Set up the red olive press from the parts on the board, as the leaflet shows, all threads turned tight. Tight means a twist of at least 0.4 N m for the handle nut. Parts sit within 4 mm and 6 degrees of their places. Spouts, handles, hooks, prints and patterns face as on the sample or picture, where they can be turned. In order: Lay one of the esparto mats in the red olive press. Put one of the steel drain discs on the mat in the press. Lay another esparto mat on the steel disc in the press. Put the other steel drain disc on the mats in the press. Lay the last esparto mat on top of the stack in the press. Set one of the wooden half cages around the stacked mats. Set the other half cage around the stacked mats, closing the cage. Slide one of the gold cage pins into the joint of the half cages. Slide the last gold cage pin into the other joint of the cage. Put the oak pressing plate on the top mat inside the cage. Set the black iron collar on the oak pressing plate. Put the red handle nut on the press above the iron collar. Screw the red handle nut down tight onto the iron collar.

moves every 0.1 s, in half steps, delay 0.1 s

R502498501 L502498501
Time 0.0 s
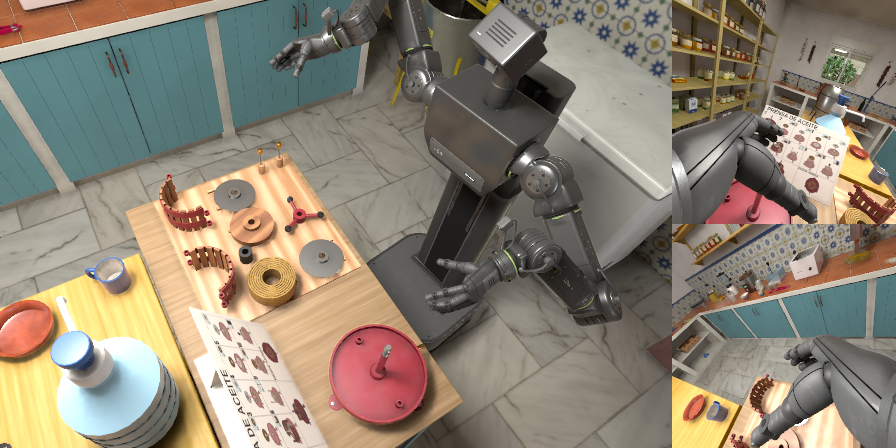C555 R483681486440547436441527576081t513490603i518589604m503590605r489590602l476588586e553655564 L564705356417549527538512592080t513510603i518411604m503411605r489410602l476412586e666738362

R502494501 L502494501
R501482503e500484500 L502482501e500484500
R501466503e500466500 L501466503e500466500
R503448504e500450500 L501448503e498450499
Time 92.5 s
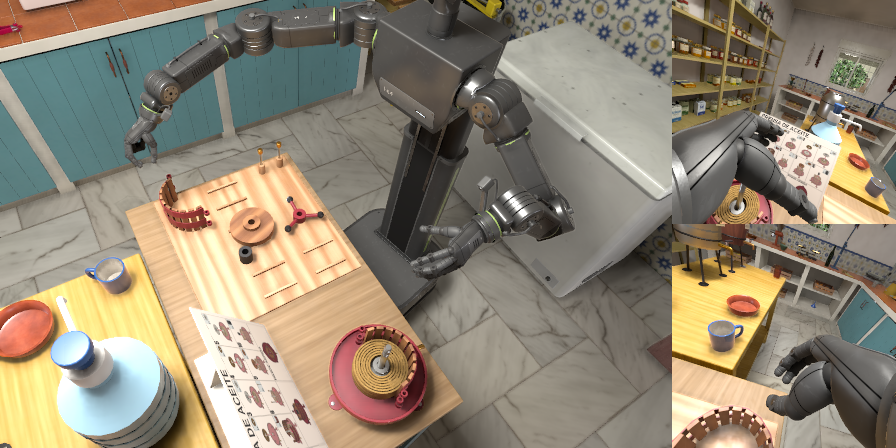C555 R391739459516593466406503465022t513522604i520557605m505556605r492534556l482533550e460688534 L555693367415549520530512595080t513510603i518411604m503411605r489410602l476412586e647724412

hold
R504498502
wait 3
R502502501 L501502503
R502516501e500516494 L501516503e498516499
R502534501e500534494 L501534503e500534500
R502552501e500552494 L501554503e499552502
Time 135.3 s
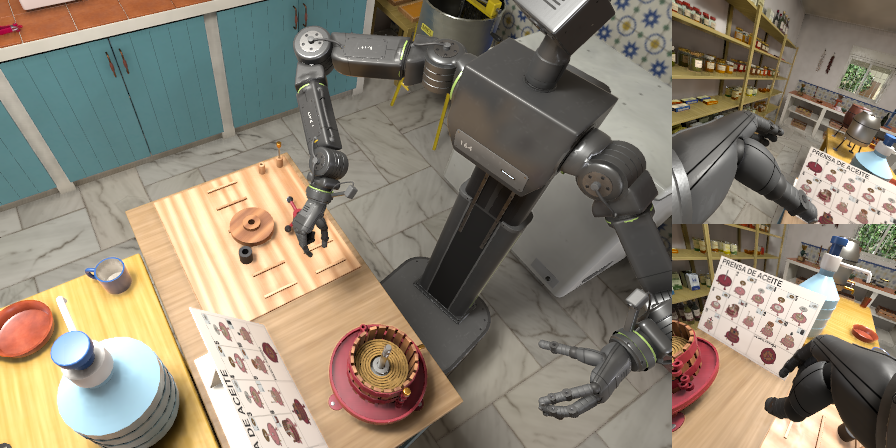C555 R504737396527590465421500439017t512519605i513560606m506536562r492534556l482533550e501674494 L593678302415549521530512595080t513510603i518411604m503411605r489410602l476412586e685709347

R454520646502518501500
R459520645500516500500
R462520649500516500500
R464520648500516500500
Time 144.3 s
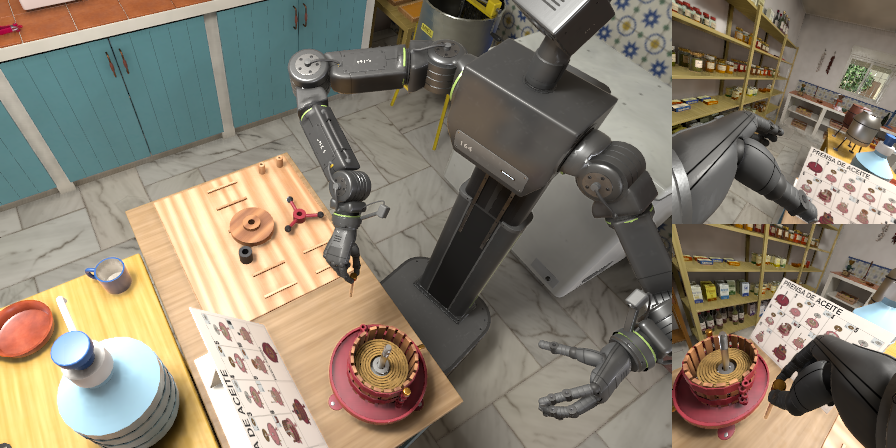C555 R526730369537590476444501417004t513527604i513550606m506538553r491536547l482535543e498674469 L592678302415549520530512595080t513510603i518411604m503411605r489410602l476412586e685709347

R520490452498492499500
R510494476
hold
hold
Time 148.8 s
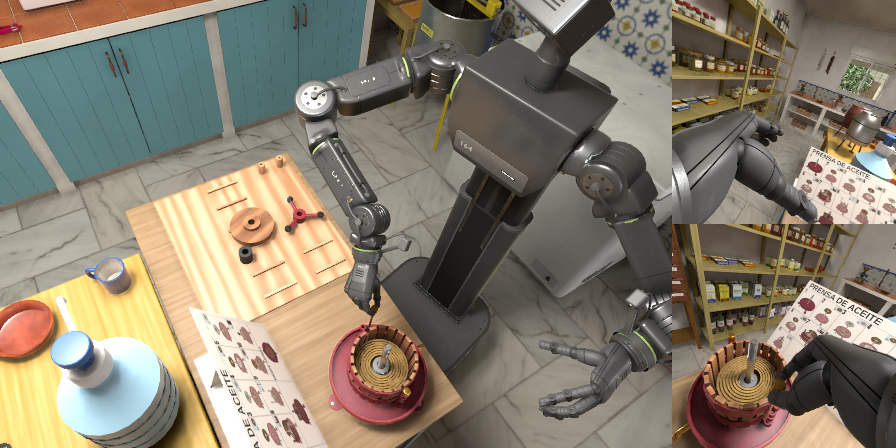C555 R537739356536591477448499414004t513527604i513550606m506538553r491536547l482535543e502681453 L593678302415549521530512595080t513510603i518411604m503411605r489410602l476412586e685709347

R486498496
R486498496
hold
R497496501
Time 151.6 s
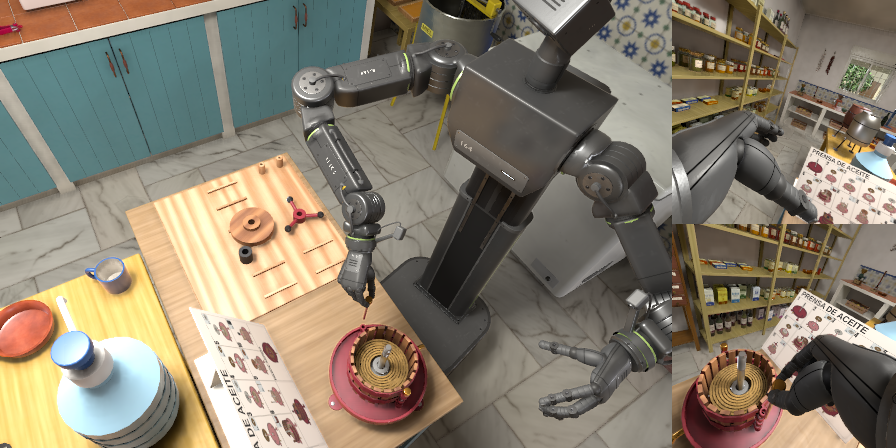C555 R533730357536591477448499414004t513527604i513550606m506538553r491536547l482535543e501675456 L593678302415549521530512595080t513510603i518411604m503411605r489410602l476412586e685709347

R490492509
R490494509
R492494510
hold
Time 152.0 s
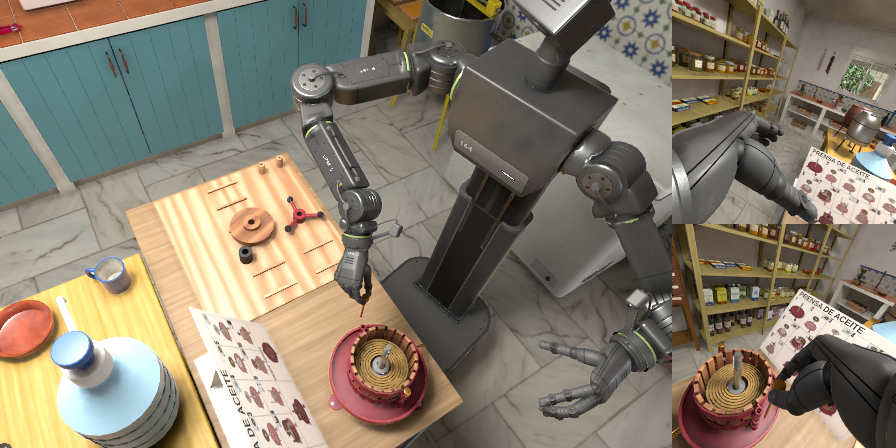C555 R531729358536591477448499414004t513527604i513550606m506538553r491536547l482535543e500674457 L593678302415549521530512595080t513510603i518411604m503411605r489410602l476412586e685709347

hold
hold
hold
R505500493
R508504486
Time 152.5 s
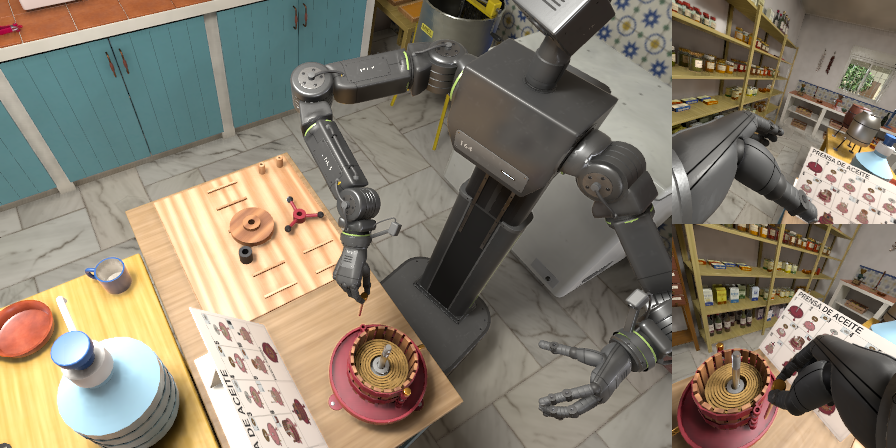C555 R531729359536591477448499414004t513527604i513550606m506538553r491536547l482535543e500673458 L593678302415549521530512595080t513510603i518411604m503411605r489410602l476412586e685709347

R514508478
R514510476499500502500
R512512481
R506514490
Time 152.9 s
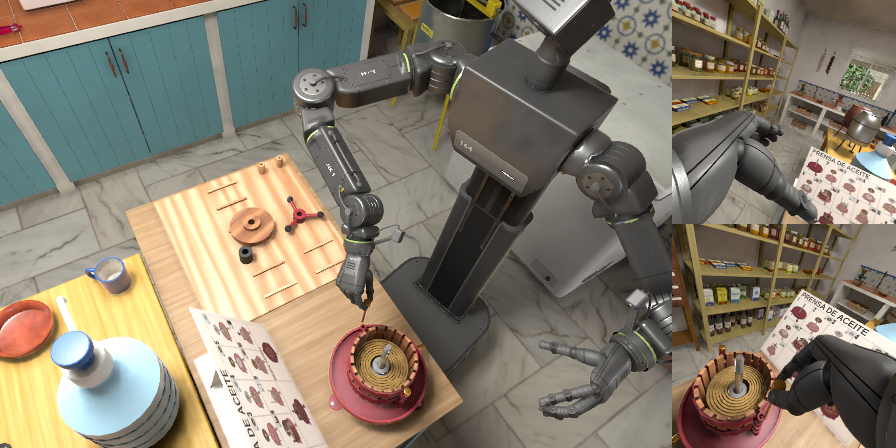C555 R533730355535591477449499414004t513527604i513550606m506538553r491536547l482535543e501675454 L593678302415549521530512595080t513510603i518411604m503411605r489410602l476412586e685709347

R503510497
hold
hold
hold
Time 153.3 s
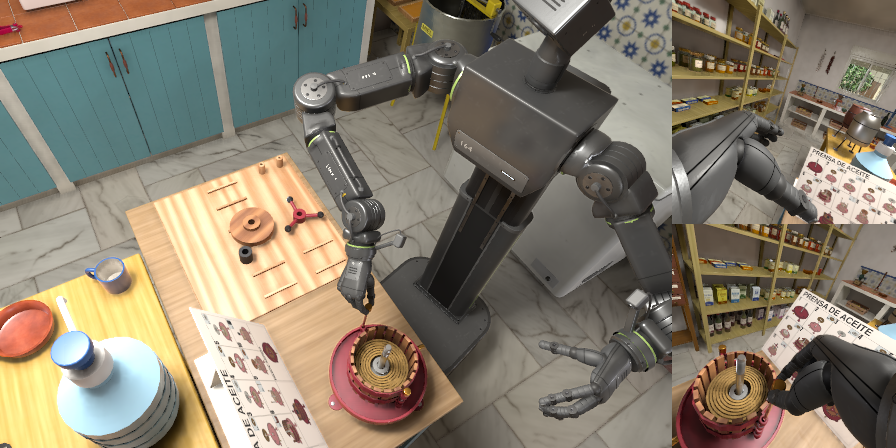C555 R533732354535591477449498414004t513527604i513550606m506538553r491536547l482535543e502676453 L593678302415549521530512595080t513510603i518411604m503411605r489410602l476412586e685709347

hold
R501500503
R501502503
R501504503
R501508503
R500510504
R500510504
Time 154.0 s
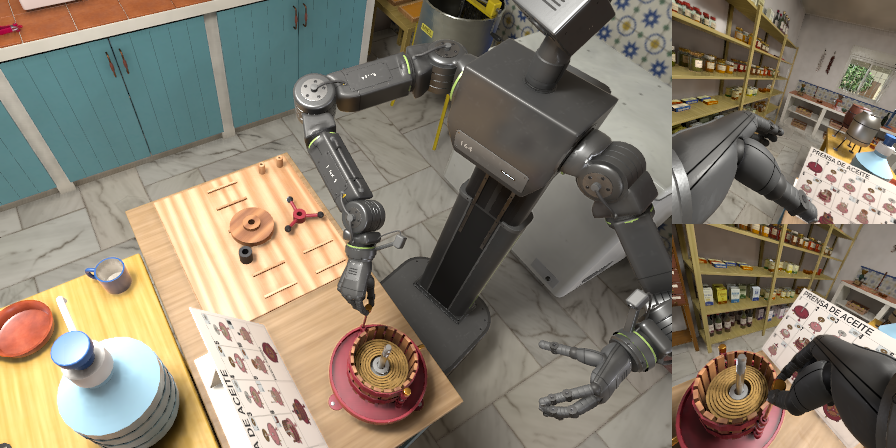C555 R533733354535591477449498414004t513527604i513550606m506538553r491536547l482535543e502677452 L593678302415549521530512595080t513510603i518411604m503411605r489410602l476412586e685709347

R500510504
R500512504
R502510505
R506506507
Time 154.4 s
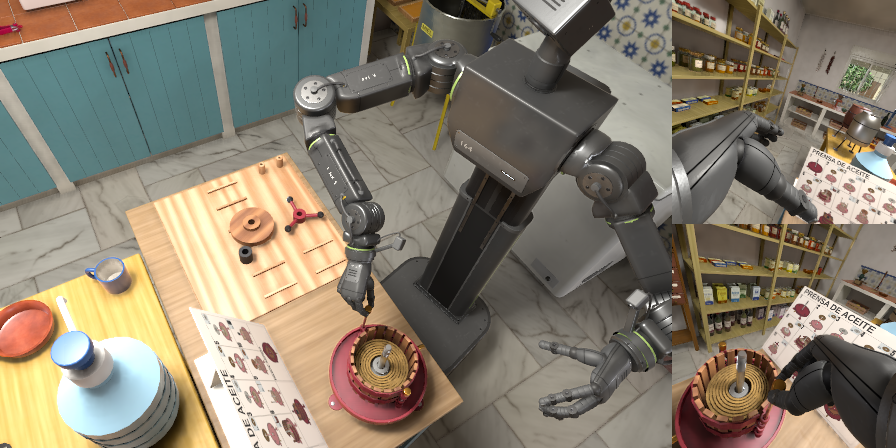C555 R533735354535591477449498414004t513527604i513550606m506538553r491536547l482535543e502678452 L593678302415549521530512595080t513510603i518411604m503411605r489410602l476412586e685709347

R509502510
R512500512
hold
R504498506
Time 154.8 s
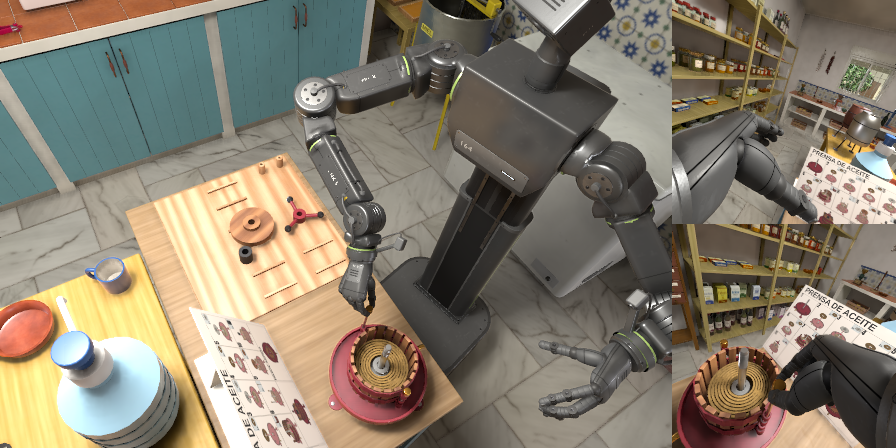C555 R534736355535591477448498414004t513527604i513550606m506538553r491536547l482535543e502679453 L593678302415549521530512595080t513510603i518411604m503411605r489410602l476412586e685709347

R496500500
R491500496
hold
R497502501
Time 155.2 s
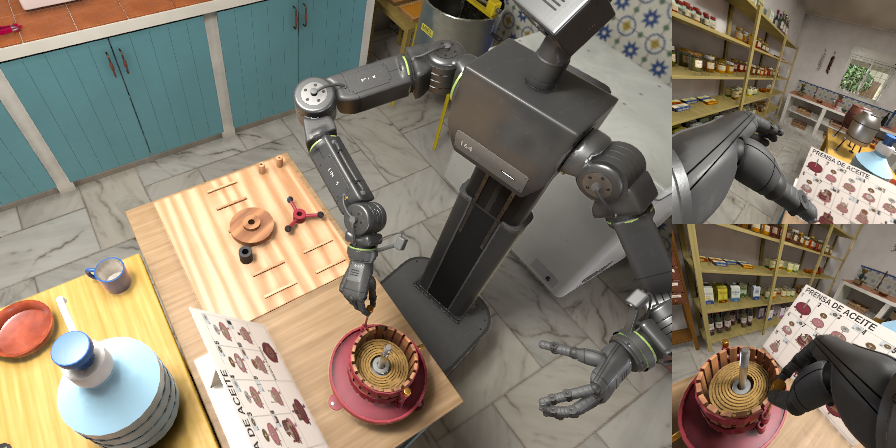C555 R534736354535591477448498414004t513527604i513550606m506538553r491536547l482535543e502679453 L593678302415549521530512595080t513510603i518411604m503411605r489410602l476412586e685709347

R502504505
R504508506e502502496
R502510505e502502496
R501512503e502502496
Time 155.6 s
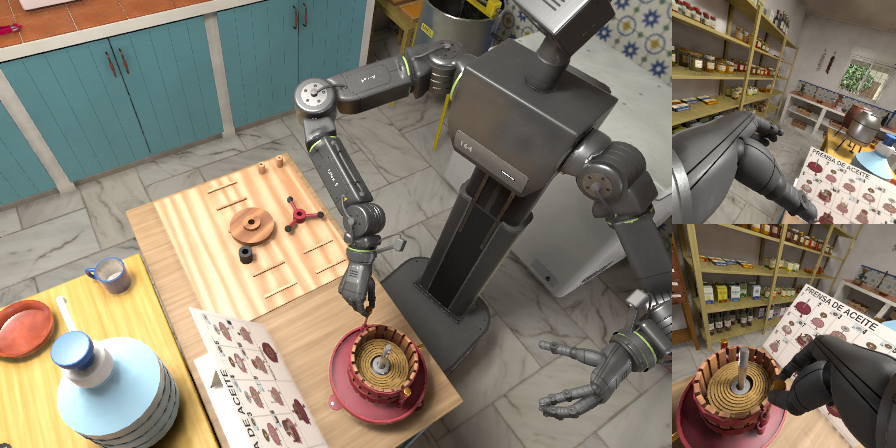C555 R534736354535591477448498414004t513527604i513550606m506538553r491536547l482535543e502679453 L593678302415549521530512595080t513510603i518411604m503411605r489410602l476412586e685709347

R501514503
R501514503
R500512504
R498512504
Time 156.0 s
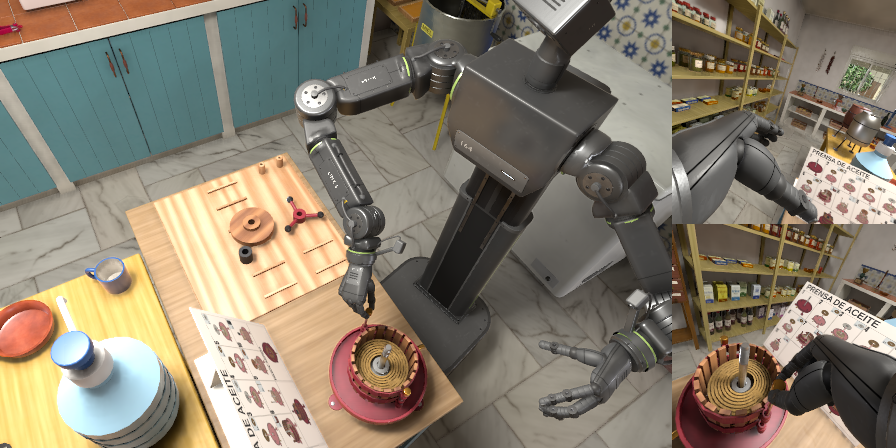C555 R534739354535591477448498414004t513527604i513550606m506538553r491536547l482535543e502680452 L593678302415549521530512595080t513510603i518411604m503411605r489410602l476412586e685709347

R499512502
R499512502
R501512503
R499514502
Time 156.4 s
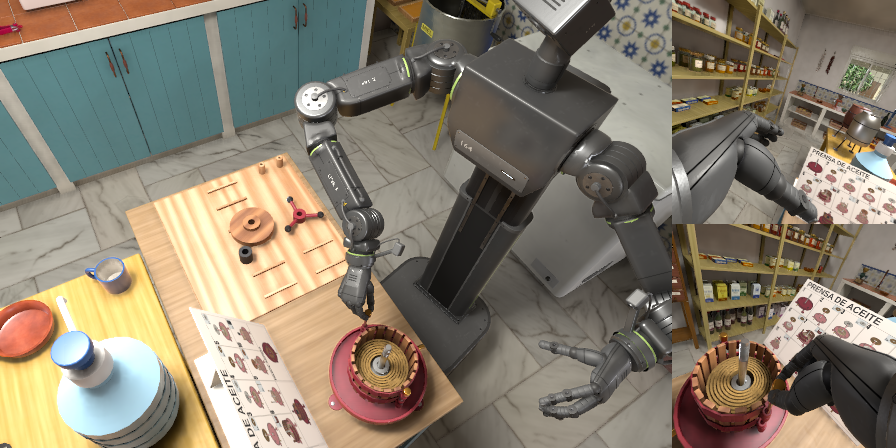C555 R534741354535591477449498414004t513527604i513550606m506538553r491536547l482535543e503682452 L593678302415549521530512595080t513510603i518411604m503411605r489410602l476412586e685709347

R499514502
R498514504
R498514504
R498514504
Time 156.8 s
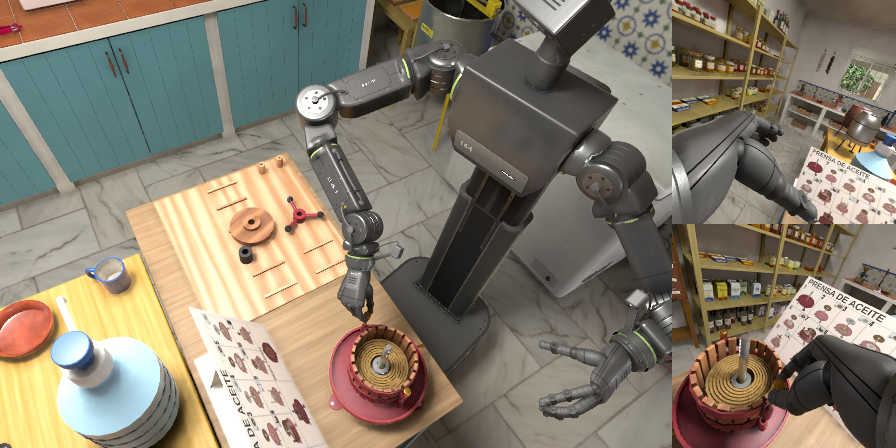C555 R534743354535591477449498414004t513527604i513550606m506538553r491536547l482535543e503683452 L593678302415549521530512595080t513510603i518411604m503411605r489410602l476412586e685709347

R499514502
R497514501
R497514501
R497514501
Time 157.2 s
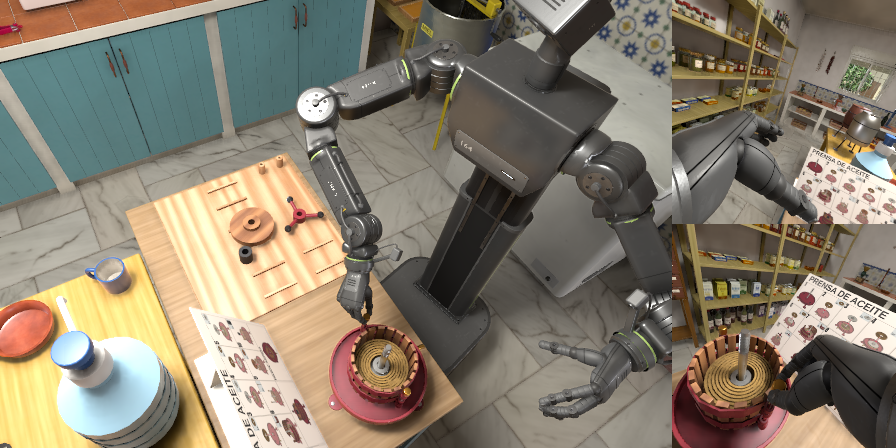C555 R534746354535591477449498414004t513527604i513550606m506538553r491536547l482535543e504685452 L593678302415549521530512595080t513510603i518411604m503411605r489410602l476412586e685709347

R499514502
R499514502
R499514502
R497514503
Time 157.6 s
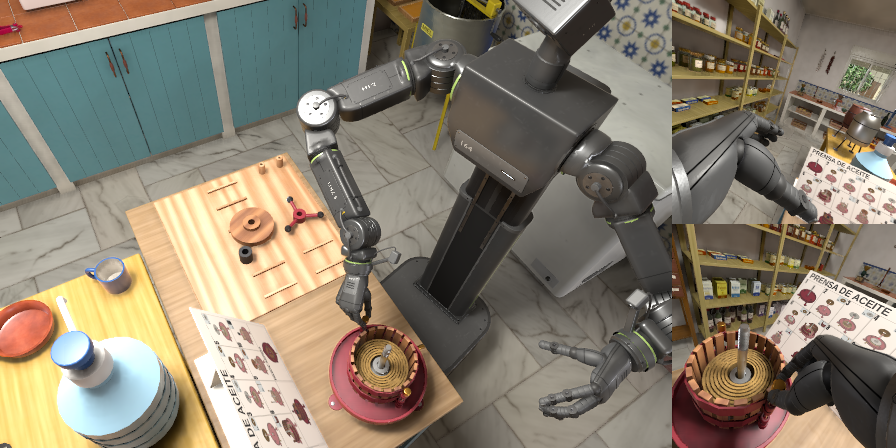C555 R534748354535591477449498414004t513527604i513550606m506538553r491536547l482535543e504686452 L593678302415549521530512595080t513510603i518411604m503411605r489410602l476412586e685709347

R497514503
R499514502
R499514502
R499512502
